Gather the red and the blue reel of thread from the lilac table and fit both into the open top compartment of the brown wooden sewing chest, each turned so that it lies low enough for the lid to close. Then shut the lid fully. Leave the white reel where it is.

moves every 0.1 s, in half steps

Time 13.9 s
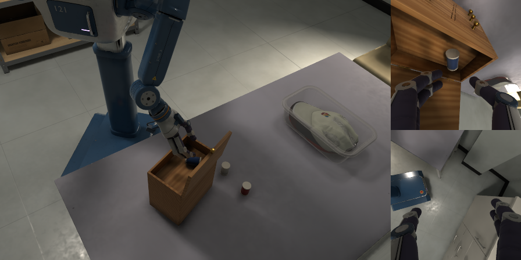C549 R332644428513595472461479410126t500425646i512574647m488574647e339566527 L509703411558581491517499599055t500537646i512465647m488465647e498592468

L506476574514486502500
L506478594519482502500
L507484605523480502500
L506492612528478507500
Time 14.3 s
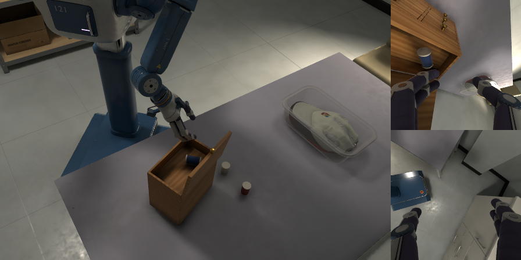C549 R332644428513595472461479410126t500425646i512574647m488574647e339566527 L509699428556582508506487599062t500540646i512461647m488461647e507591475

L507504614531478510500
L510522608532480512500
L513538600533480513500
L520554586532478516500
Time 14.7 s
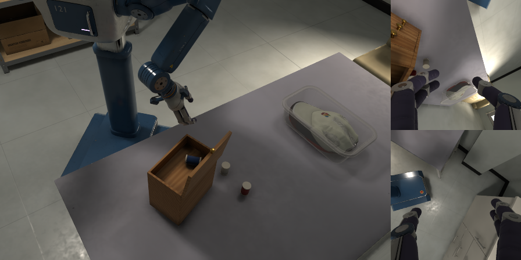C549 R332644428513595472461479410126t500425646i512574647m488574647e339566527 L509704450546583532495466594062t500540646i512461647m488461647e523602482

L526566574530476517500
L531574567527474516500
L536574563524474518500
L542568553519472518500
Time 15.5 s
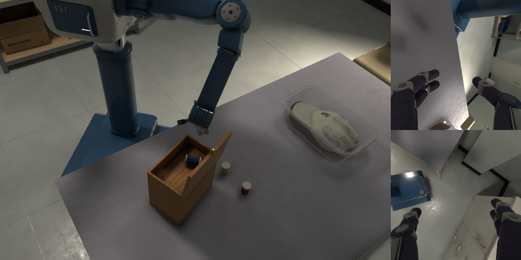C549 R332644428513595472461479410126t500425646i512574647m488574647e339566527 L520734467505576565476437574062t500540646i512461647m488461647e540634488

L559528503494470520500
L559520494487472519500
L558514486482472519500
L554506484479472516500
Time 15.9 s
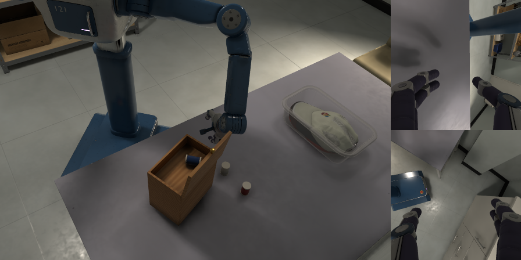C549 R332644428513595472461479410126t500425646i512574647m488574647e339566527 L532743463475578557469438572062t500540646i512461647m488461647e540639489

L551502481477472513500
L547498482477472513500
L543498482476474511500
L541498483474474510500
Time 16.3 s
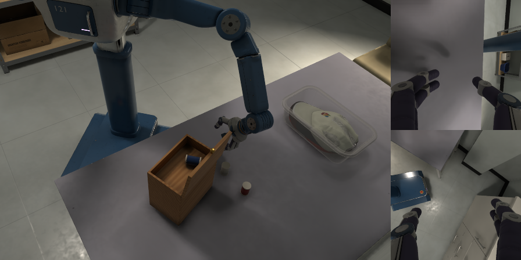C549 R332644428513595472461479410126t500425646i512574647m488574647e339566527 L543746456457583536459446574062t500540646i512461647m488461647e540641489

L537498485475472507500
L533496487475472507500
L533496485474474506500
L532494483473472504500
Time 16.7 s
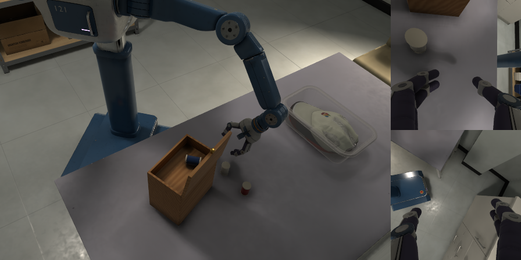C549 R332644428513595472461479410126t500425646i512574647m488574647e339566527 L550748450448584514449456574062t500540646i512461647m488461647e541644490

L531494481473472504500
L530492479471472505500
L528492476470474503500
L526490475471474500500
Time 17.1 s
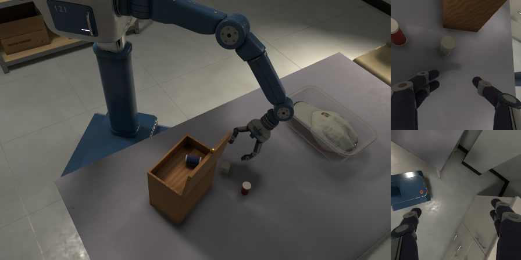C549 R332644428513595472461479410126t500425646i512574647m488574647e339566527 L559749443446582483434471569062t500540646i512461647m488461647e541647490

L524490471471474500500
L521488470470474501500
L517490470470474501500
L514488469471474500500
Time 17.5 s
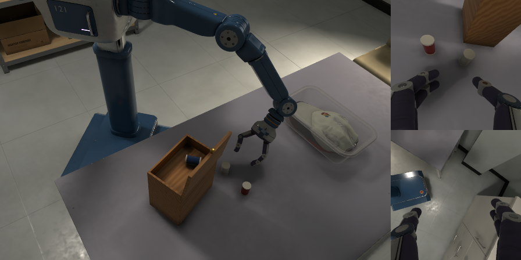C549 R332644428513595472461479410126t500425646i512574647m488574647e339566527 L565748435451575456422485560062t500540646i512461647m488461647e541649492

L513488467471474500500
L511490466471472500500
L508494465473472499500
L504496467478474499500
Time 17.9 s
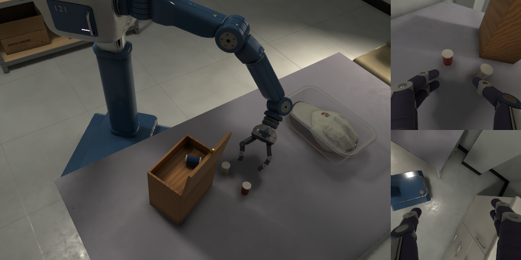C549 R332644428513595472461479410126t500425646i512574647m488574647e339566527 L568747426462564433411496546062t500540646i512461647m488461647e541651491

L503502472482474500500
L500506476487480500500
L497510479491486500500
L494510483
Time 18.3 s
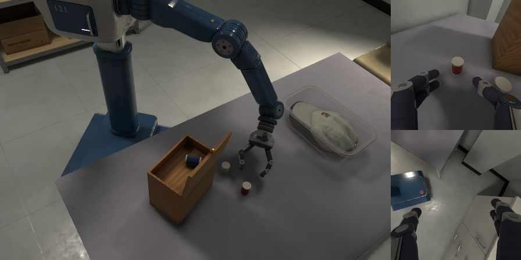C549 R332644428513595472461479410126t500425646i512574647m488574647e339566527 L569750420473557422405500532062t500540646i512461647m488461647e539653486

L493508490498496501500
L494502496
hold
L499494503
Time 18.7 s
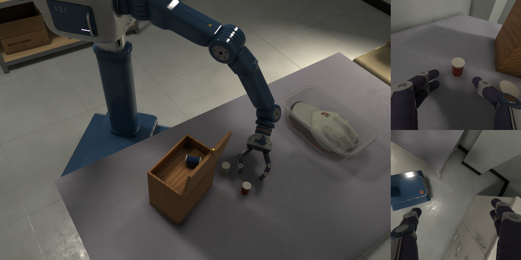C549 R332644428513595472461479410126t500425646i512574647m488574647e339566527 L568751418474556421405499531062t500540646i512461647m488461647e537655484

hold
L498496501t500495500i500505500m500505500
L495500494
L489506485t500495500i500505500m500505500
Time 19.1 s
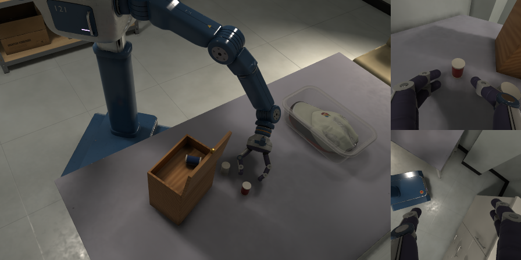C549 R332644428513595472461479410126t500425646i512574647m488574647e339566527 L567752416474556421405500531055t500536646i512465647m488465647e536655483

L485510478t500494500i500505500m500505500
L484514475t500494500i500505500m500505500
L486514474t500494500i500505500m500505500
L486514475499502498500t500494500i500505500m500506500
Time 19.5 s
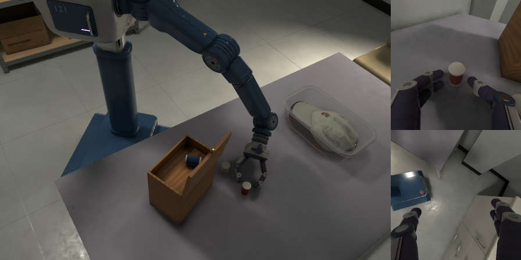C549 R332644428513595472461479410126t500425646i512574647m488574647e339566527 L564755411474556421405499531044t500530646i512469647m488469647e532660478

L489512481t500493500i500505500m500506500
L491508486t500494500i500505500m500506500
L496502495t500493500i500505500m500506500
Lt500493500i500505500m500506500
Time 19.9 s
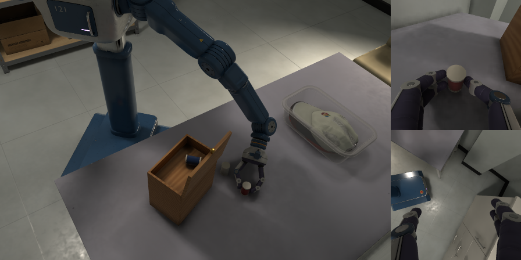C549 R332644428513595472461479410126t500425646i512574647m488574647e339566527 L563758407474556421405500532028t500522646i512476647m488477647e529664475

Lt500494500i500505500m500506500
Lt500493500i500505500m500506500
Lt500498500i500506500m500501500
Lt500496498i500502499m500503499
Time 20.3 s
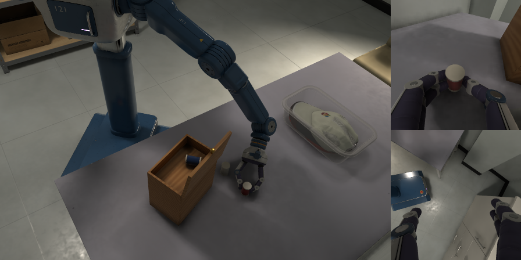C549 R332644428513595472461479410126t500425646i512574647m488574647e339566527 L563758407474556421405500532022t500518647i512479647m488480648e529664475

Lt500492497i500504498m500506498
Lt500489495i500506497m500509497
L497496504t500488496i500508498m500509497
L496496502t500489496i500508498
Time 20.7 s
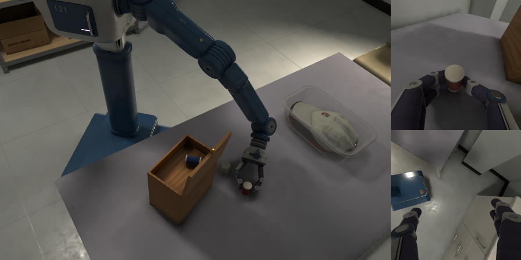C549 R332644428513595472461479410126t500425646i512574647m488574647e339566527 L563758407474556421405500532020t500517646i512479647m488480647e529664475

Lm500509497
L497494504
hold
hold
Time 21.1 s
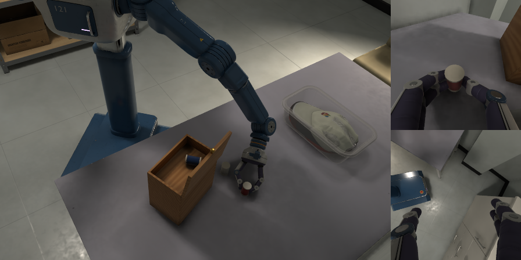C549 R332644428513595472461479410126t500425646i512574647m488574647e339566527 L563758407474556421405500532020t500517646i512479647m488481647e529664475

L497484504500502500500
L495470504501504502500
L489454505502512504500
L478444506503520505500
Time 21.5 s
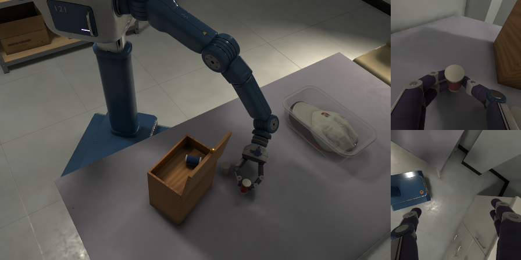C549 R332644428513595472461479410126t500425646i512574647m488574647e339566527 L561751407468556424407498538020t500517646i512479647m488481647e532659476

L470436512503528507500
L463438520505532506500
L459444530510536507500
L458452537511536506500
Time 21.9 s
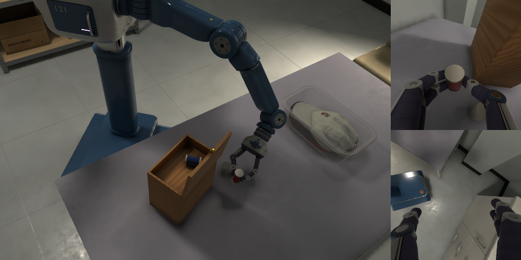C549 R332644428513595472461479410126t500425646i512574647m488574647e339566527 L552741411448557436419491558020t500517646i512479647m488481647e537649482

L460460543513536505500
L461466549514536502500
L463474553516536501500
L464480554517536499500
